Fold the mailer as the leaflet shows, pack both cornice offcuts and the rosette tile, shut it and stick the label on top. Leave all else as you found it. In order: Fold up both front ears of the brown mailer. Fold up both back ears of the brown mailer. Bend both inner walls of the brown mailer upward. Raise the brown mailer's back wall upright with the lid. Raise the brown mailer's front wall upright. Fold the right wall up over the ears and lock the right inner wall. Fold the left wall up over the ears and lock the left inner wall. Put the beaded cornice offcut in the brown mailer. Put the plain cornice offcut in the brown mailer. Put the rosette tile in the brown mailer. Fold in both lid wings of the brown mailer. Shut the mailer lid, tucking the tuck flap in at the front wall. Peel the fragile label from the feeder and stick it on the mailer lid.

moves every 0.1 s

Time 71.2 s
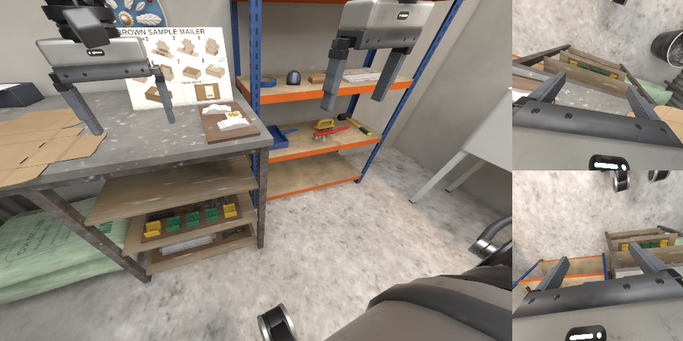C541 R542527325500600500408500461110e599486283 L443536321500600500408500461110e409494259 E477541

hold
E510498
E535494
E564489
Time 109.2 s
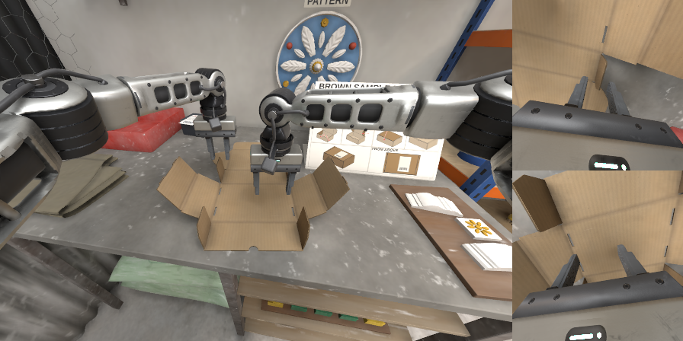C537 R509580329501600500400501500070e574518298 L470575363500600498400500501036e434519301 E500537

R496524500 L496511500
R499533501 L500521499
R500534500 L502527499
R500526500 L501525500500500500495
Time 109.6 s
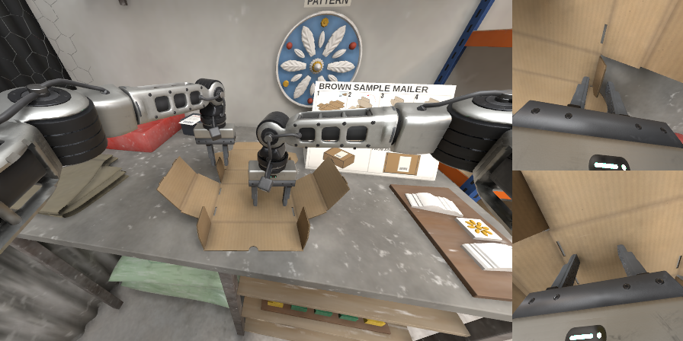C537 R508592329501600500400501500070e573524300 L469582363500600498400500500031e433523301 E500537

R500514500 L500516500
R501514500 L500506501500500499495
hold
L500501501500500500495
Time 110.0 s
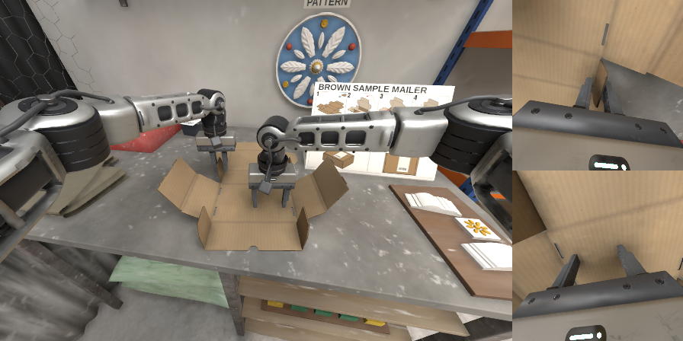C537 R508592329500600501400500500069e573525300 L469586363500600498400500500021e433525302 E500537

hold
L500501502500500500495
Le502495500
L500501501499500500497
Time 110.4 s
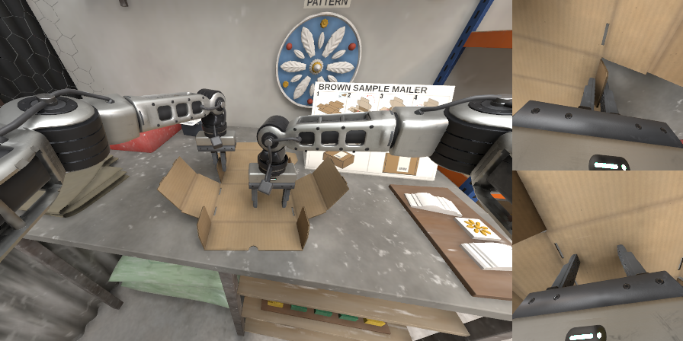C537 R508592329500600500400500500069e573525300 L469586363500600499400500500011e433524302 E500537

hold
L500501501500500500497
hold
L498500502
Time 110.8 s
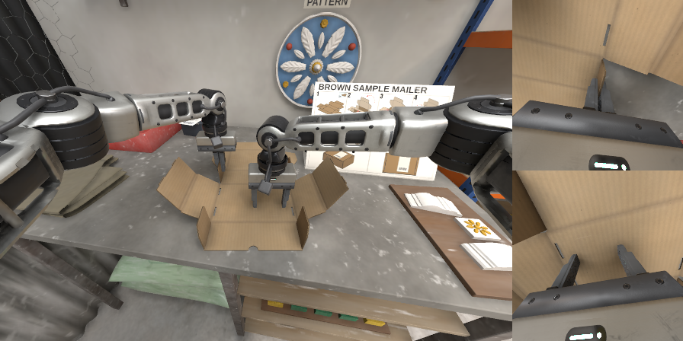C537 R508592329500600501400500500070e573525300 L470586363501600498400501500002e433524302 E500537

L499498500504500501500
L499495497509500501500
L500494495511500500505
L500493494511500500500
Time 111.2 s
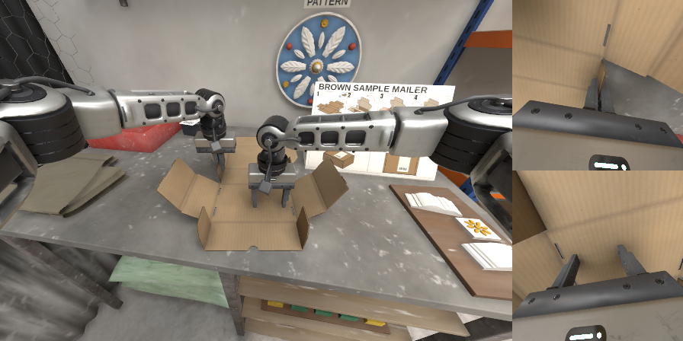C537 R508592329500600500400500500070e573525300 L469585361500599510400500500002e426520300 E500537

L501493493510500500500
L501493491510500500500
L502493490510501500500
L503493488509501499500
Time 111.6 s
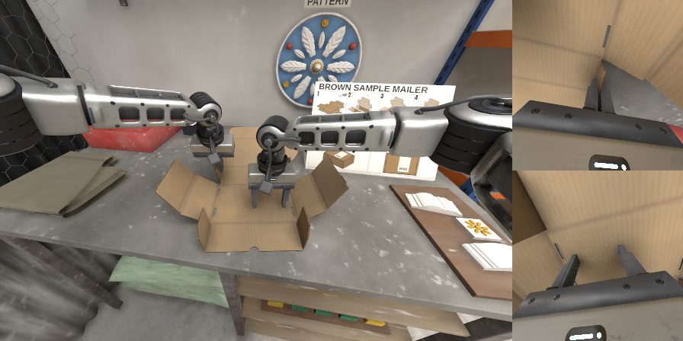C537 R508592329500600500400500498070e573525300 L469583359499596528400499499003e418515296 E500537

L503495484507501499500
L504497481506502499500
L505501478504502499500
L505506476502502500500
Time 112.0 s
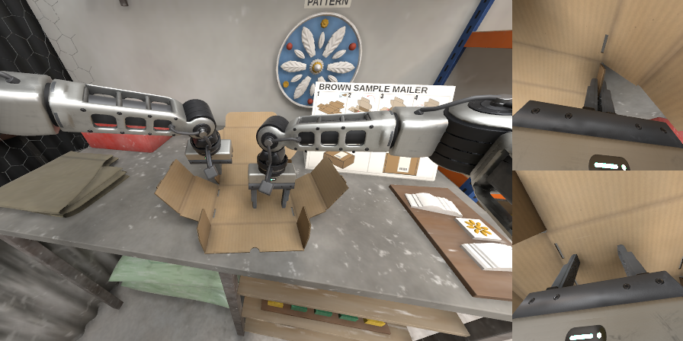C537 R508592329500600500400500498070e573525300 L469582353499592540400500498003e412512293 E500537

L505511475501502500500
L505515477500503500500
L505514483
R503511501500502499495 L504512490
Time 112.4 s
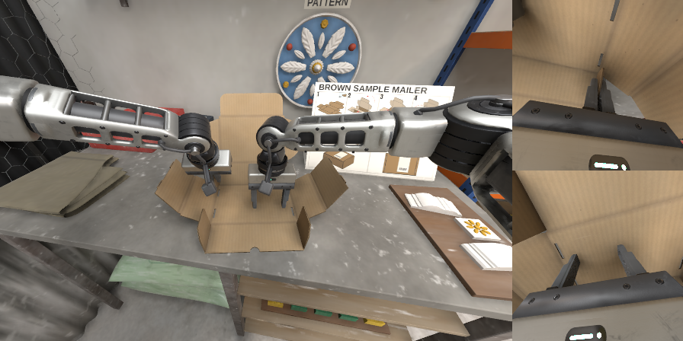C537 R508592329500600500400500498070e573525301 L469583347499589546400500498003e409511291 E500537

R506496496501502499500
R509478491503502499495
R509460488506501500495
R509455486506501500495e517470488
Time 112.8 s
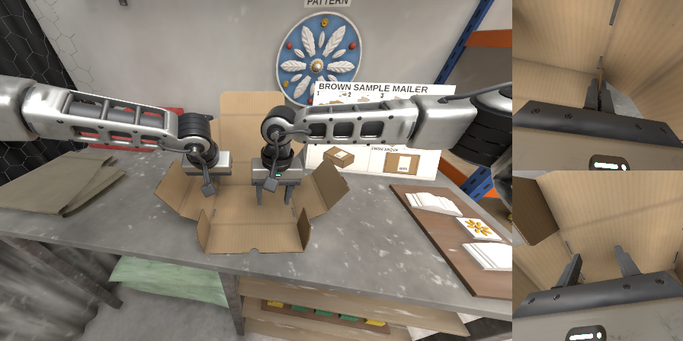C537 R511583325500600505400500499060e577519298 L469583345499590544400500499003e409511291 E500537

R513463481506501500495
R517472474508500500495
R520486468509500500495
R522498465510500499495
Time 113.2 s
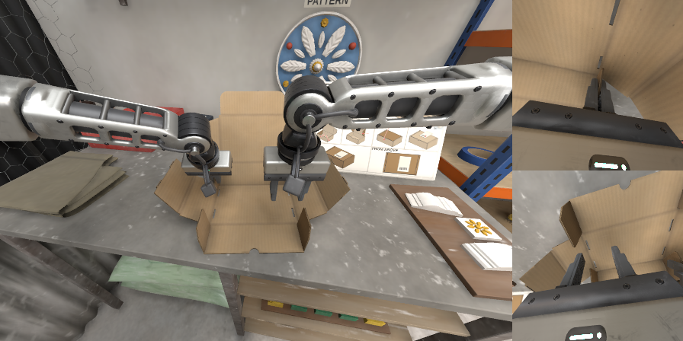C537 R517571315500599517400500500050e588510291 L469583345499590544400500499003e409511291 E500537

R523506463509500499495
R521507465509500500495
R513505478505500500495
R505502492501500500495
